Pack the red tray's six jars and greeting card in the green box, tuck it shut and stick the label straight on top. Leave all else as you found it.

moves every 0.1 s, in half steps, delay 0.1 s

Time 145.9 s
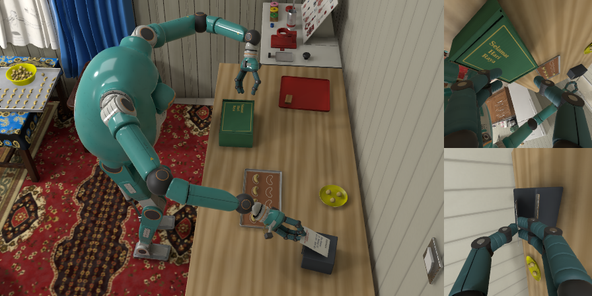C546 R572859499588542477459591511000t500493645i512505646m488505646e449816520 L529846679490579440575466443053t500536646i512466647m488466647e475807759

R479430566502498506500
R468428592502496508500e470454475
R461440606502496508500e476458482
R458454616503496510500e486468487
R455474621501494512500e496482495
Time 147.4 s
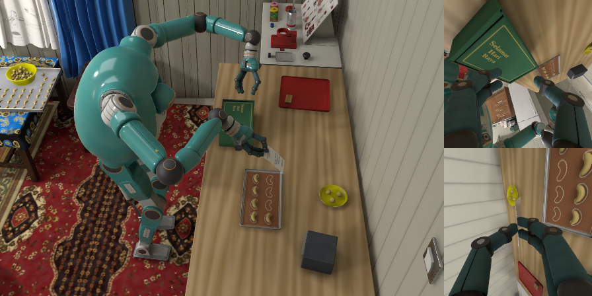C546 R539839588576564489437577508000t500493645i512505646m488505646e463810530 L529846679490579440575466443053t500536646i512466647m488466647e475807759

R454498625501494510500e569508582 L505506495
R454498625503494510500e567504591 L511512489
R452500626503496512500e564476596 L519520480499498498500
R454498625501496512500e561440599 L526526474499496498500
R454498625500494508500e554418605 L524524475
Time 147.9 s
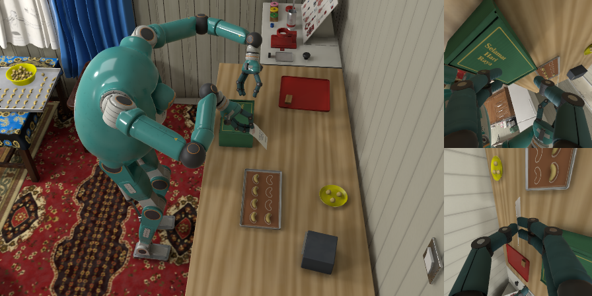C546 R527839621570571493429570506000t500493645i512505646m488505646e481805555 L532849676491579439575465444053t500536646i512466647m488466647e478809755

R454508623502496508500e544440612 L515522481500498500500
R453510621e533456619 L510512491
R454512619e521454625
R464512593e510466601
R476508563e502488568
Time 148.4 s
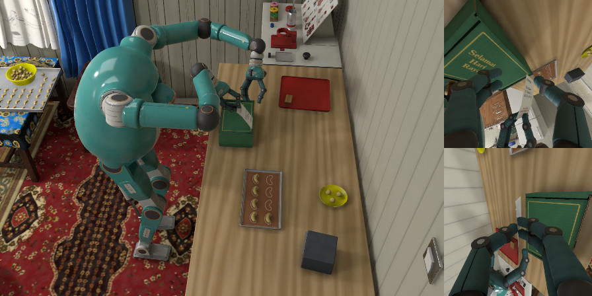C546 R514842653567574495426567505000t500493645i512505646m488505646e488792585 L535852673492579439575465444053t500536646i512466647m488466647e479811752

R488506530
R496500509
hold
R500500500
hold
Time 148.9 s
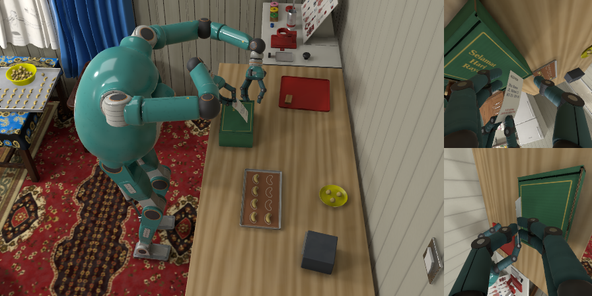C546 R512843659567574495426567505000t500493645i512505646m488505646e489792590 L535852673492579439575465445053t500536646i512466647m488466647e479811753

hold
hold
E507500
E530500
E560500
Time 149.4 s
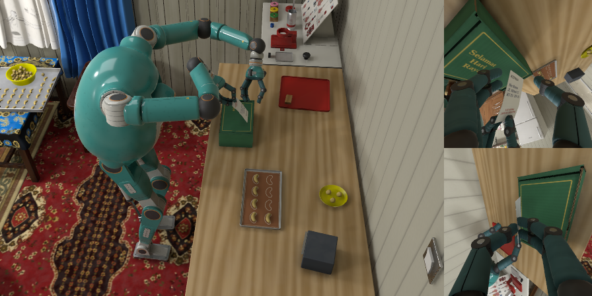C546 R512843659567574495426567505000t500493645i512505646m488505646e489792590 L535852673492579439575465445053t500536646i512466647m488466647e479811753

E584500
E588500
E569500
hold
hold
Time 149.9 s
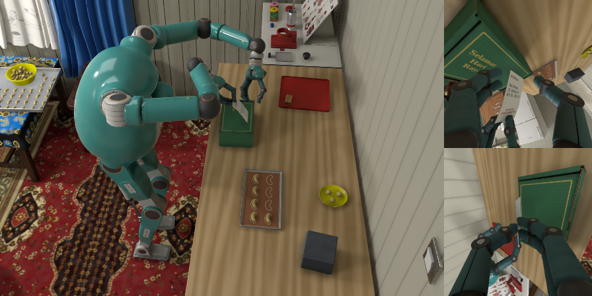C546 R512843659567574495426567505000t500493645i512505646m488505646e489792590 L535852673492579439575465445053t500536646i512466647m488466647e479811753

hold
hold
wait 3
R502504502
R506510503
R509520506
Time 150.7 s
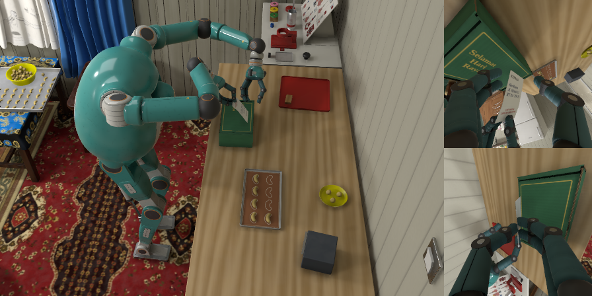C546 R512843659567574495426567505000t500493645i512505646m488505646e489793590 L535852673492579439575465445053t500536646i512466647m488466647e479811753

R511526508
R505530507
R499530506
R489530504
R481528503
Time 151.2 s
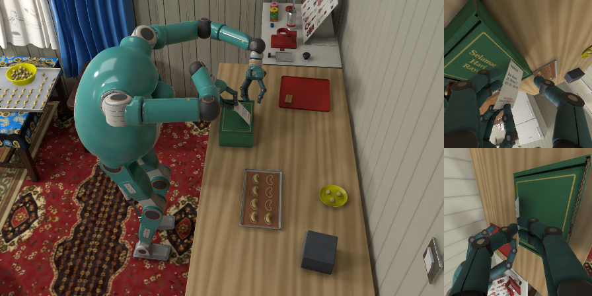C546 R513850661567574495426567505000t500493645i512505646m488505646e488797592 L535852673492579439575465445053t500536646i512466647m488466647e479811753

R479526503498500500500
R480526501 L498500498
R482528501 L497502491
R484530501e499502508 L497506481
R486530502e500488512 L495510467
